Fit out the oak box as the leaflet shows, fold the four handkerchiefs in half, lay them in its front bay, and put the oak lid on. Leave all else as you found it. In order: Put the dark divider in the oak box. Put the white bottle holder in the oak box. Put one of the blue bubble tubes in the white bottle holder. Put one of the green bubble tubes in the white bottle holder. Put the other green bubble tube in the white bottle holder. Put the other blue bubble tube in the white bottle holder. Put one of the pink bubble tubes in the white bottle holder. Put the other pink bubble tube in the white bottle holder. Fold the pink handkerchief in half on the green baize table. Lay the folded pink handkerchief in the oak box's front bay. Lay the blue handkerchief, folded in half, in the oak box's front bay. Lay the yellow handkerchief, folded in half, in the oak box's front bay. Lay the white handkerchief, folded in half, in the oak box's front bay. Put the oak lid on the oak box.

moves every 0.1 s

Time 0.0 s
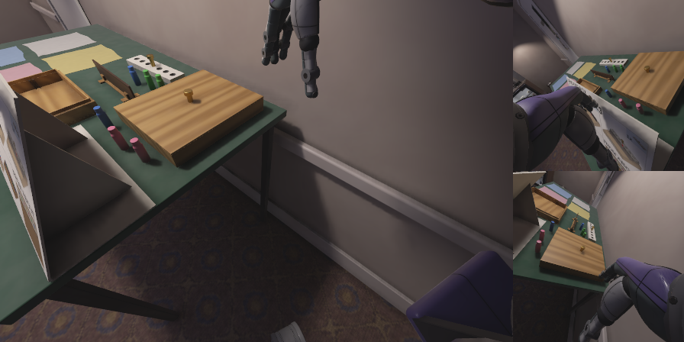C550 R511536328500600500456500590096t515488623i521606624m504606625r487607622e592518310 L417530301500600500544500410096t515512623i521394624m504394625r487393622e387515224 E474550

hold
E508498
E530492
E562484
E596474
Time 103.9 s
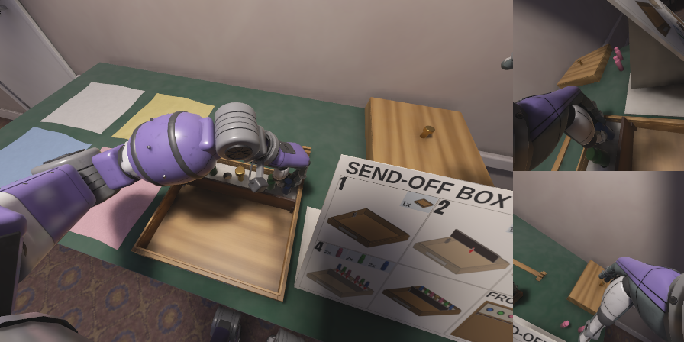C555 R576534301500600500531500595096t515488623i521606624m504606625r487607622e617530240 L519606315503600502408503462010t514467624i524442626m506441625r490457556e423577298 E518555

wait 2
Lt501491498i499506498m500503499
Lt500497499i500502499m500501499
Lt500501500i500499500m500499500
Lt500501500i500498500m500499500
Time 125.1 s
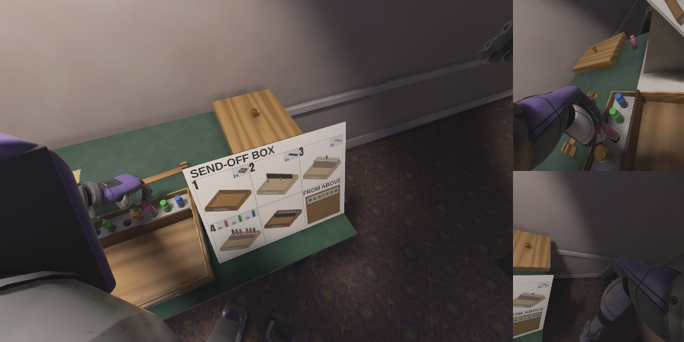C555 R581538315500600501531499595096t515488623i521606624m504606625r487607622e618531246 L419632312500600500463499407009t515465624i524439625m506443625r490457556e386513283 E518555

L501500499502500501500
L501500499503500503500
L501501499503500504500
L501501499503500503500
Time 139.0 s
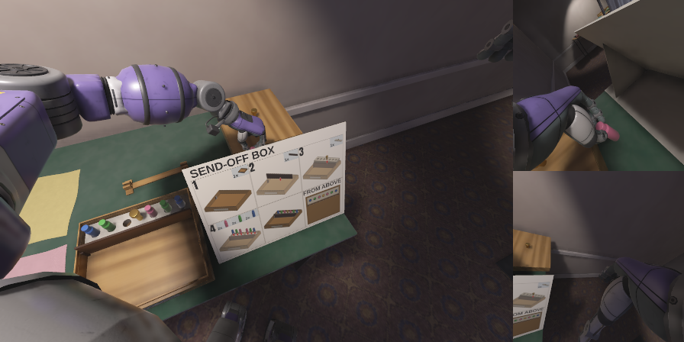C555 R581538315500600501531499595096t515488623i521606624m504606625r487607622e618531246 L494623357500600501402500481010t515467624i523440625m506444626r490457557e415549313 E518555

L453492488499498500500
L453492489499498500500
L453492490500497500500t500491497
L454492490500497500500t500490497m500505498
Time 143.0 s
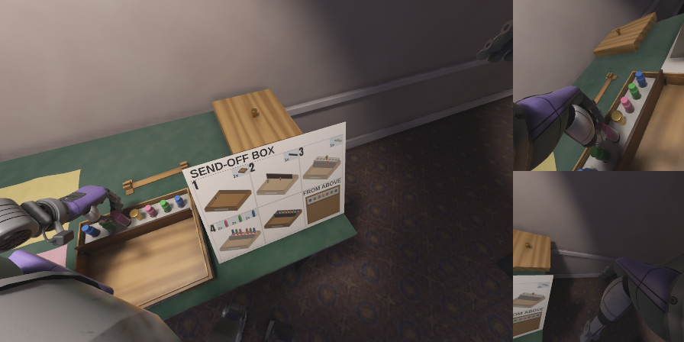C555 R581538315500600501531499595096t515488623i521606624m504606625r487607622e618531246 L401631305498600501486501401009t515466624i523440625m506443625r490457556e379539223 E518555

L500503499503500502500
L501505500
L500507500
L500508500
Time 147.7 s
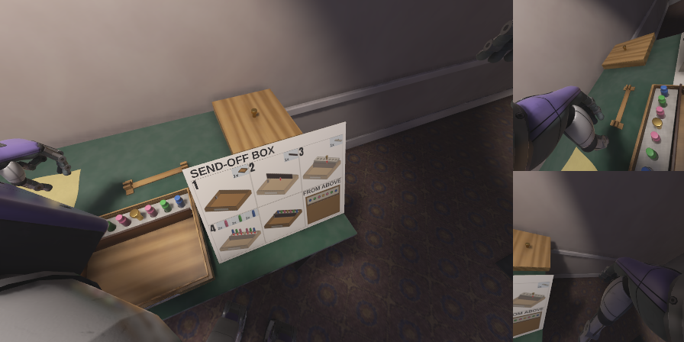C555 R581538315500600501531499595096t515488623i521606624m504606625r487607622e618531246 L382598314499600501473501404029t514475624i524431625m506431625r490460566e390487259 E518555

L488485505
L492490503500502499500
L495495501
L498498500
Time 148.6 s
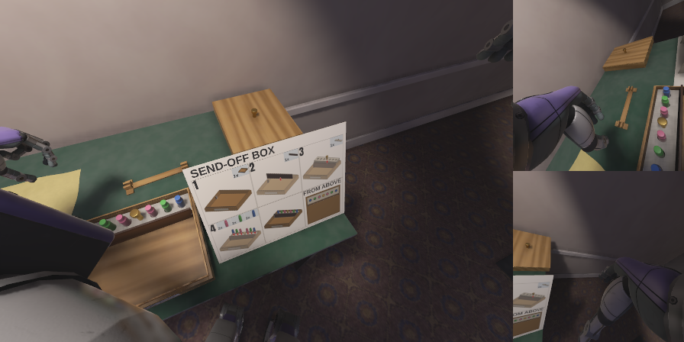C555 R581538315499600501531500595096t515488623i521606624m504606625r487607622e618531245 L378593315500600500470500405029t514475624i524431625m506431625r490460566e393484262 E518555

B470516531
L496501496500500500500 B457522543
B449525551
B446527555
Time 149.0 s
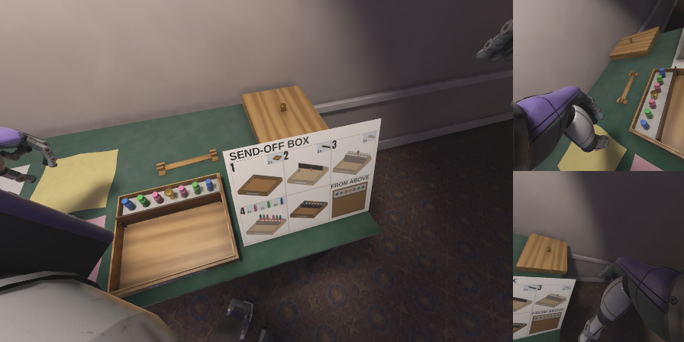C555 R581538315500600501531500595096t515488623i521606624m504606625r487607622e618531246 L378594315500600500470500405029t514475624i524431625m506431625r490460566e394484263 E518555

L501499500 B448526554
B453523548
B462519540
B475513527
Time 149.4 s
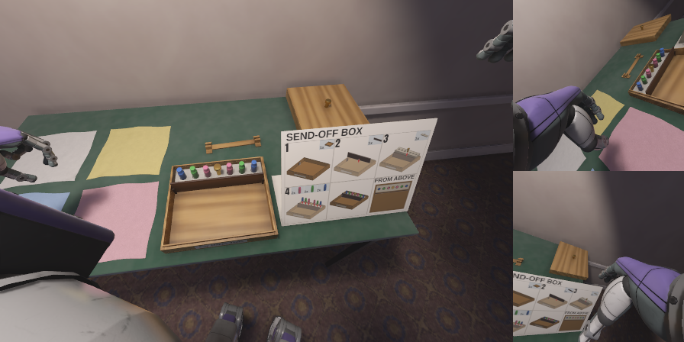C555 R581538315500600501531499595096t515488623i521606624m504606625r487607622e619531247 L379594315500600500469500405029t514475624i524431625m506431625r490460566e394484264 E518555

B488506513
B497503504
B500503501
B499507503
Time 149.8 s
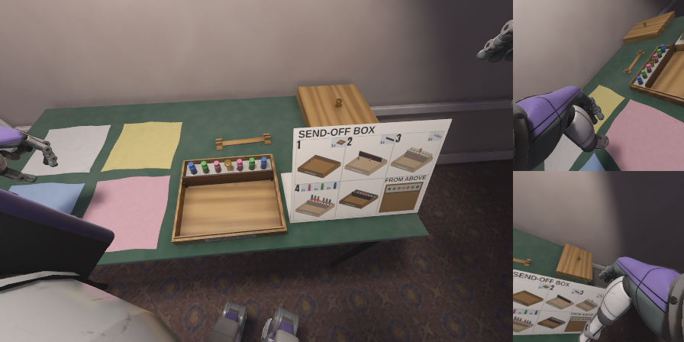C555 R581538315500600501531499595096t515488623i521606624m504606625r487607622e617531246 L378593315500600500469500405029t514475624i524431625m506431625r490460566e393484263 E518555

B497511506
B496515508
B494518511
B493521512
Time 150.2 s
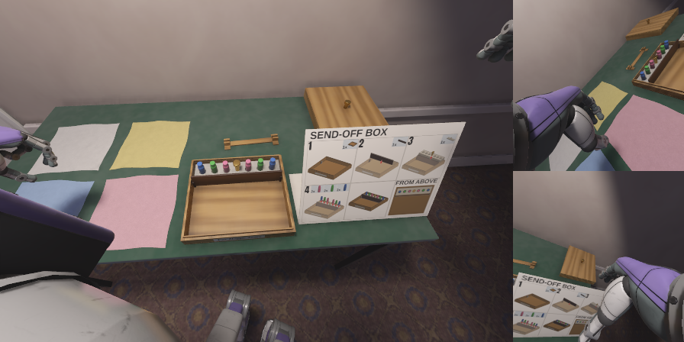C555 R581538315500600501531499595096t515488623i521606624m504606625r487607622e618531246 L378593315500600500469500405029t514475624i524431625m506431625r490460566e394484263 E518555

B493524514
B492527515
B491529516
B490531518
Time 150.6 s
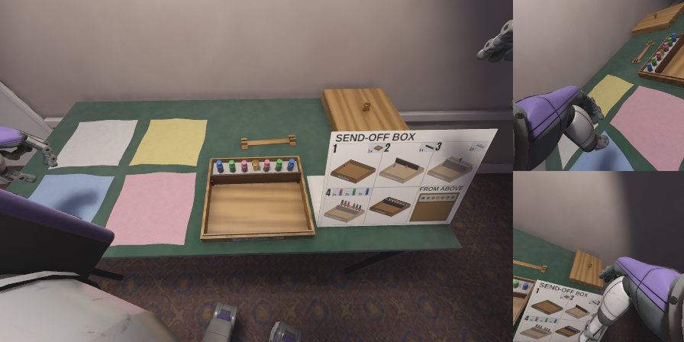C555 R581538315500600501531499595096t515488623i521606624m504606625r487607622e618531246 L378593315500600500469500405029t514475624i524431625m506431625r490460566e394484263 E518555

B490533519
B489535520
B489537521
B488538522
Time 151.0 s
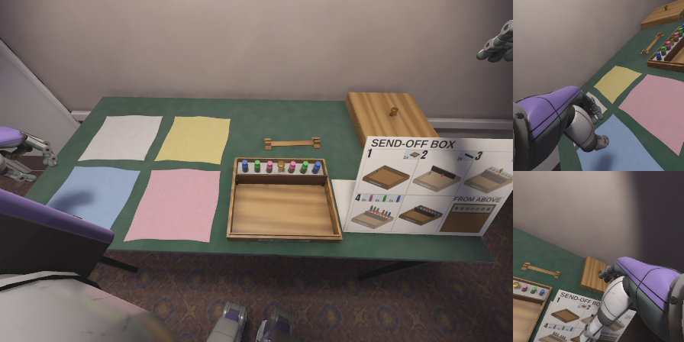C555 R581538315500600501531499595096t515488623i521606624m504606625r487607622e618531246 L378593315500600500469500405029t514475624i524431625m506431625r490460566e393484263 E518555

B488538522
B488539522
B487540523
B487540523
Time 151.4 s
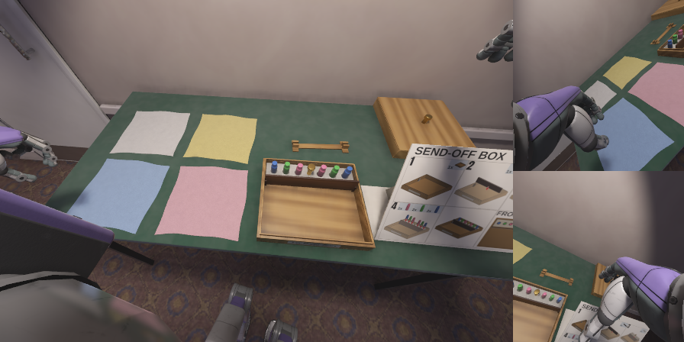C555 R581538315500600501531499595096t515488623i521606624m504606625r487607622e618531246 L378593315500600500469500405029t514475624i524431625m506431625r490460566e393484263 E518555

B487541524
B488540523
B489538522
B489538522
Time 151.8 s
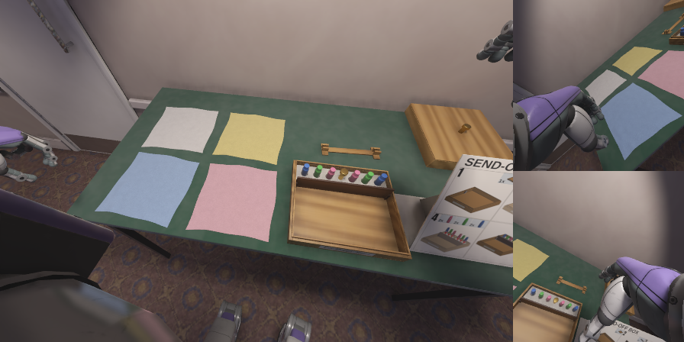C555 R581538315500600501531499595096t515488623i521606624m504606625r487607622e618531246 L378593315500600500469500405029t514475624i524431625m506431625r490460566e394484263 E518555

B489536520
B489535519
B490533519
B491530518
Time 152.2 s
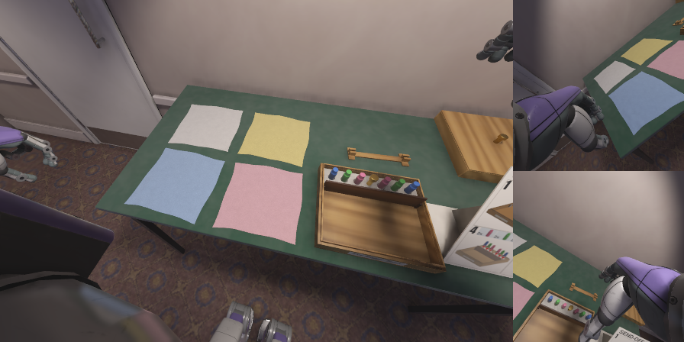C555 R581538315500600501531499595096t515488623i521606624m504606625r487607622e618531246 L379593315500600500469500405029t514475624i524431625m506431625r490460566e394484263 E518555

B491527516
B492525514
B493523513
B494520511
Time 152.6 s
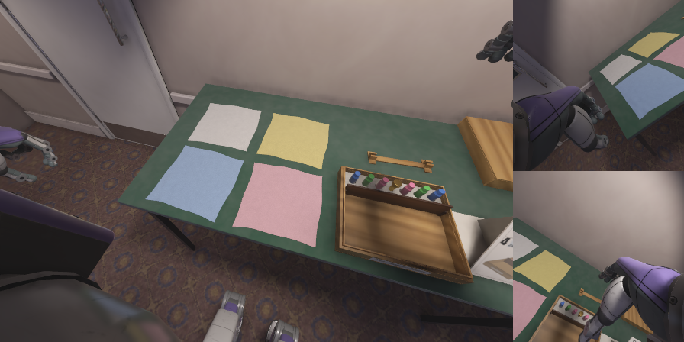C555 R581538315500600501531499595096t515488623i521606624m504606625r487607622e618531246 L378593315500600500469500405029t514475624i524431625m506431625r490460566e394484263 E518555

B495517510
B496514508
B497511506
B498507504
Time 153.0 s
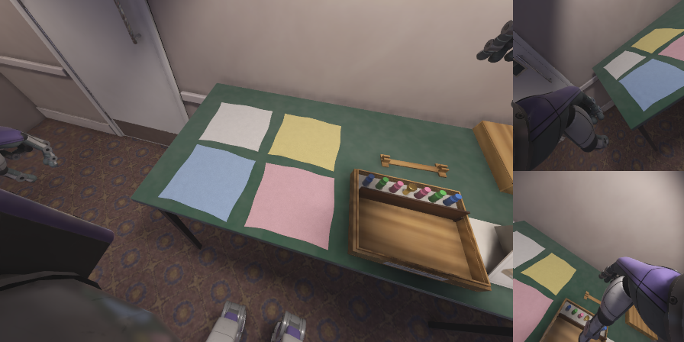C555 R581538315500600501531499595096t515488623i521606624m504606625r487607622e618531246 L378593315500600500469500405029t514475624i524431625m506431625r490460566e394484263 E518555

hold
hold
hold
hold
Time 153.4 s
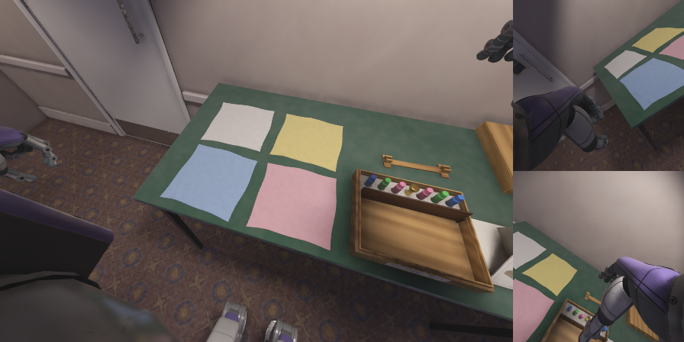C555 R581538315500600501531499595096t515488623i521606624m504606625r487607622e618531246 L378593315500600500469500405029t514475624i524431625m506431625r490460566e393484263 E518555

hold
hold
R500506501 L500504500
R501515502499500500500e502513505 L500512500499500500500e501510503
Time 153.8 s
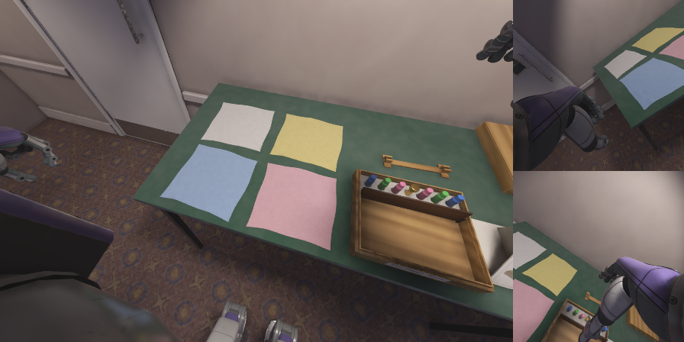C555 R581539315500600501531499595096t515488623i521606624m504606625r487607622e618531246 L378594315500600500469500405029t514475624i524431625m506431625r490460566e393484263 E518555

R501524502498500501500e504524509 L500521499498500501500e503519506
R501530501e505531510 L500527499e504525506
R500524500e505528507 L500525500e502525503
R500521499e504526507 L500523499e503523503
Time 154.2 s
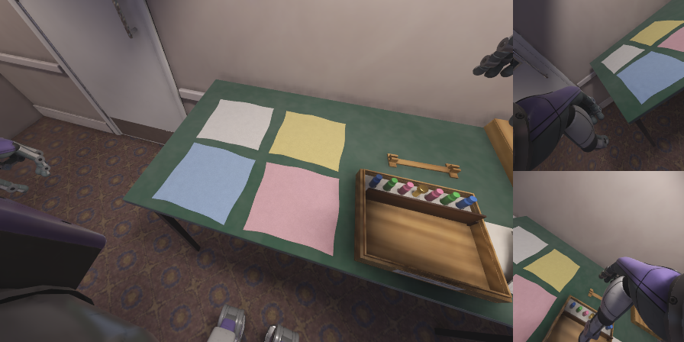C555 R579541309499600499531502595096t515488623i521606624m504606625r487607622e618533243 L376595309499600498469498405029t514475624i524431625m506431625r490460566e392484259 E518555

R499516499e503522508 L500518500e504520503
R499516499501500499500e502521507 L500518501501500499500e504520502
R499515499e502521507 L501517501e504520501
R500508498e501517508 L500511501e506515500
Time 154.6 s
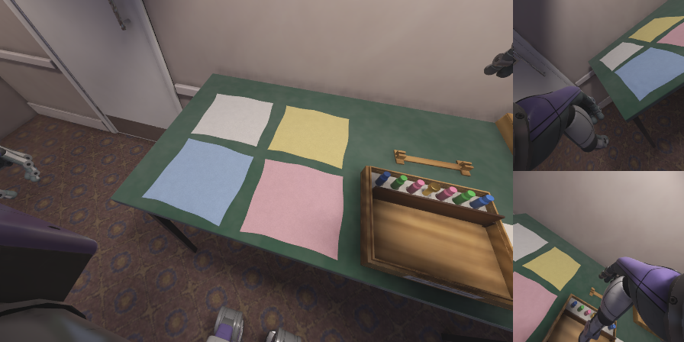C555 R578537305500600500531500595096t515488623i521606624m504606625r487607622e618532241 L375592304500600499469499405029t514475624i524431625m506431625r490460566e392482256 E518555

R500502498501500500500 L500504500501500500500e504507498
R500499499 L500500500
hold
R500502501
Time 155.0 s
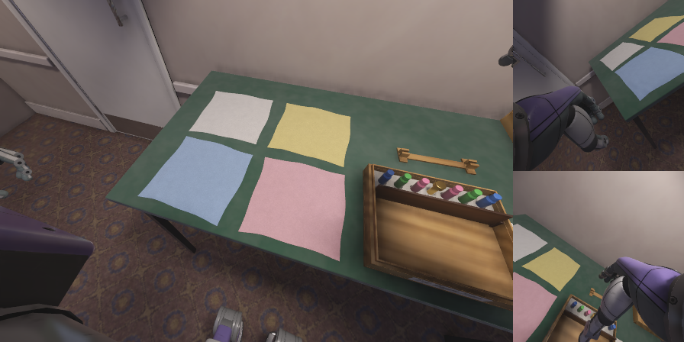C555 R577534303500600501531499595096t515488623i521606624m504606625r487607622e617531241 L375590304500600500469500405029t514475624i524431625m506431625r490460566e393481254 E518555

hold
E496500
E477503
E451508
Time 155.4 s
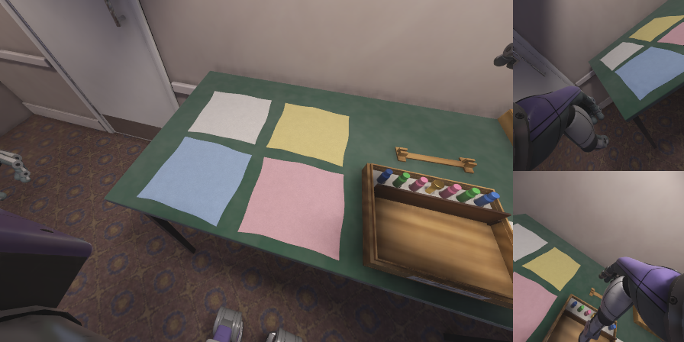C555 R576534305500600501529499596096t515488623i521606624m504606625r487607622e617531244 L373590301500600500471500404029t514475624i524431625m506431625r490460566e393481252 E517555

E431511
E432511
E453508
hold
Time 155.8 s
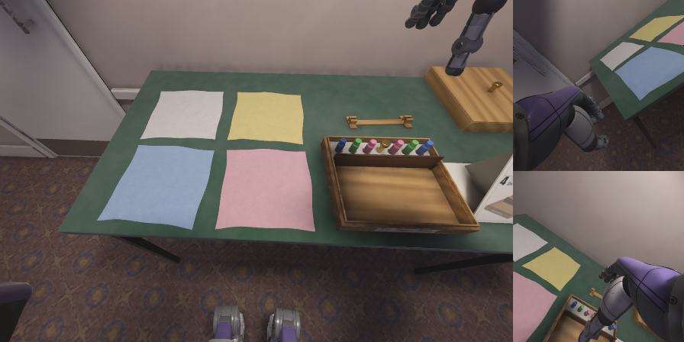C557 R555534323499600501503499600096t515488623i521606624m504606625r487607622e611530274 L360589266500600500497500400029t514475624i524431625m506431625r490460566e392480224 E502558

hold
hold
hold
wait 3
L502502502500500499500
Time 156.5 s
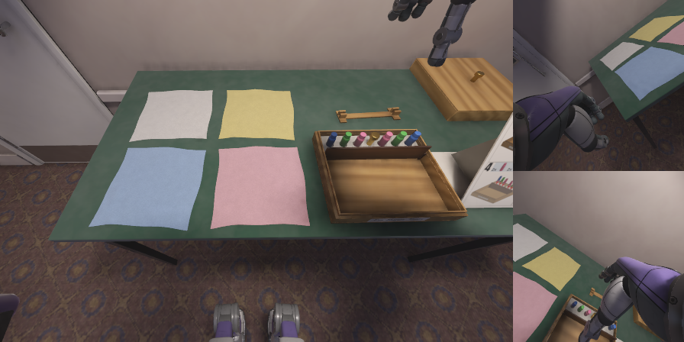C558 R552534324499600501500499600096t515488623i521606624m504606625r487607622e609530278 L359589262500600500500500400029t514475624i524431625m506431625r490460566e392480221 E500558

L506507507501499498500
L511513514501499497500e492511494
L517518522502499495500e488517492
L524521531503499493500e485523492
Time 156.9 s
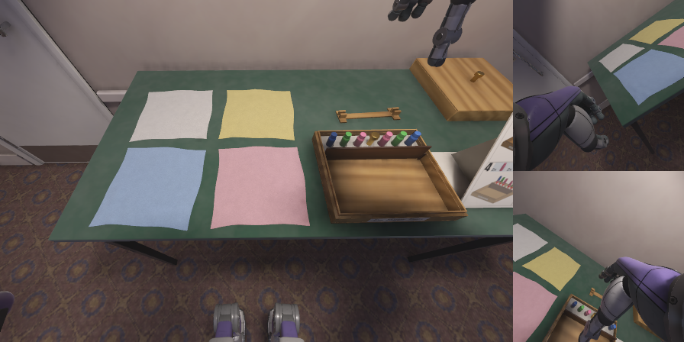C558 R552534324499600501500499600096t515488623i521606624m504606625r487607622e609530278 L364594267504600501502501400029t514475624i524431625m506431625r490460566e389484219 E500558

L532522541503499492500e483529493
L538519549504499493500e482534494
L544514556506500493500e481539497
L551509564507500493500e480545502
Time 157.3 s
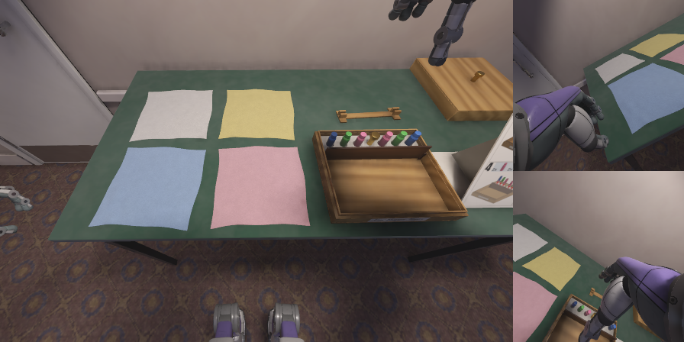C558 R552534324499600501500499600096t515488623i521606624m504606625r487607622e609530278 L380602288515599508503507400029t514475624i524431625m506431625r490460566e381498217 E500558

L555502567507499494500
L559496567507498495500
L560493559506498496500e488550523
L561494551503498497500e492548532
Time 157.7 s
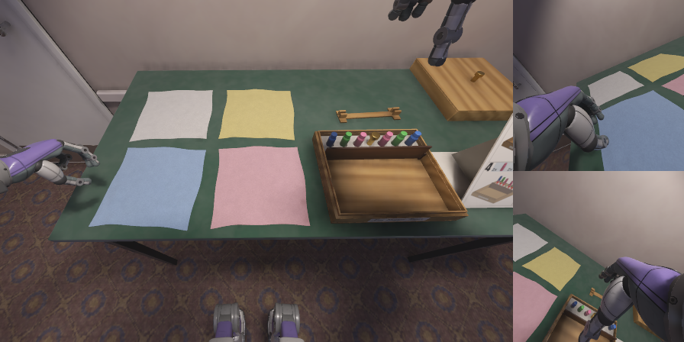C558 R552534324499600501500499600096t515488623i521606624m504606625r487607622e609530278 L404601315523596517506516401029t514475624i524431625m506431625r490460566e374519224 E500558

L560499539500497498500
L562504529497498500500
L561507519495499502500
L561507511493500503500e513541546
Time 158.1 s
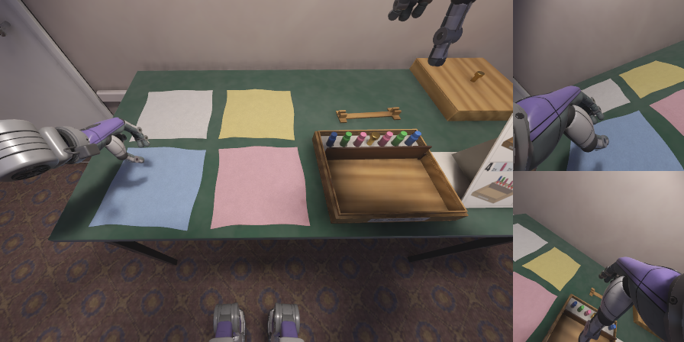C558 R552534324500600501500499600096t515488623i521606624m504606625r487607622e609530278 L430602328523596514508512401029t514475624i524431625m506431625r490460566e375539241 E500558

L558504505493500505500
L556499500494501506500
L553494496495501506500
L548490494496501506500
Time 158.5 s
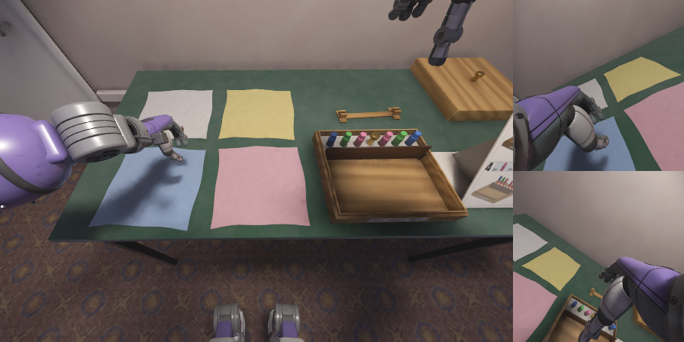C558 R552534324500600501500499600096t515488623i521606624m504606625r487607622e609530278 L454602329516599505507504400029t514475624i524431625m506431625r490460566e384553260 E500558

L541488492496502507500
L536488491497502507500
L531487490498502506500e528513529
L526487490499501506500e526511524
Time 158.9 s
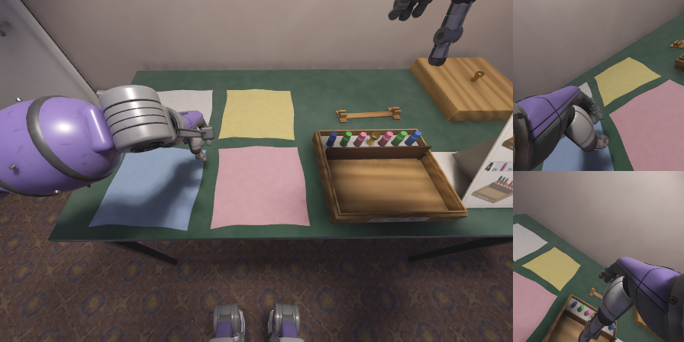C558 R552534324499600501500499600096t515488623i521606624m504606625r487607622e609530278 L470597325507600501504500400029t514475624i524431625m506431625r490460566e396560275 E500558

L520488491499501505500e523507520
L515489493500501504500e518504516
L510493494500501503500e513503511
L507495496
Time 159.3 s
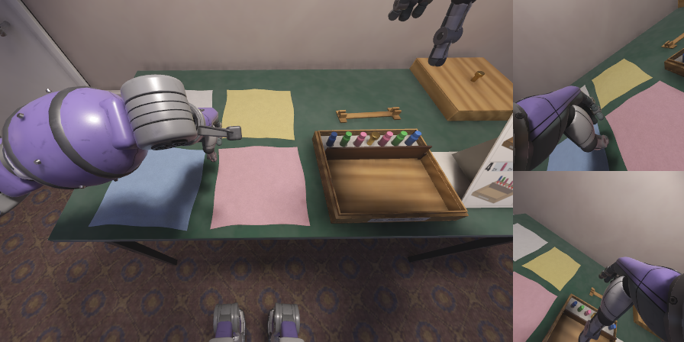C558 R552534324499600501500499600096t515488623i521606624m504606625r487607622e609530278 L476592322501600500503500400029t514475624i524431625m506431625r490460566e404562282 E500558

hold
hold
hold
hold
Lt500505501i500494502m500498501r500501501
